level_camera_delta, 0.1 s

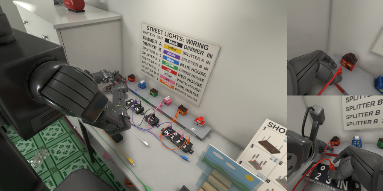R -145 647 894, -52 66 54, 72 0 69, 14, tips 13 21 104, 12 58 105, 5 37 59, -8 34 53, -18 33 49. L -117 651 1003, 72 67 18, 24 0 -97, 14, tips 13 -20 104, 13 -58 105, 6 -36 63, -9 -34 55, -18 -33 50. Base. Camera 701, 3 62 79, 100 -5 0

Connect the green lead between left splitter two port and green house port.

R503449496500500499500t500499500i500499500m500500501r500500502l500500500 L489450495500500500501t500500499i500500501m500500500r500500500l500500500 B500500500
